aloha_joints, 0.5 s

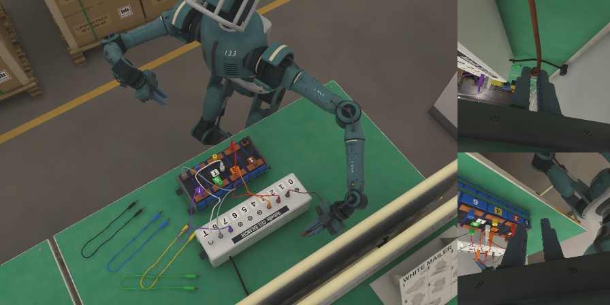R joints 80 35 -56 103 116 -101 -50, 377 -74 284, -30 43 -85, -82 -57 0, 20. L joints 118 90 -135 57 -29 60 -80, 441 643 137, 67 -37 -65, 44 90 -5, 10. Torso joints 370. Base. Camera 938 740 1617, -35 -31 -88, -61 79 -4
[2.057, 1.565, -2.349, 0.991, -0.509, 1.054, -1.388, 0.09, 1.405, 0.609, -0.973, 1.796, 2.025, -1.760, -0.869, 0.19, 0.370, 0.000, 0.000, 0.000]

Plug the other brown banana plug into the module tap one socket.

[2.303, 1.613, -1.972, 1.093, -1.061, 1.568, -1.113, 0.00, 1.405, 0.609, -0.973, 1.796, 2.025, -1.759, -0.869, 0.19, 0.370, 0.000, 0.000, 0.000]
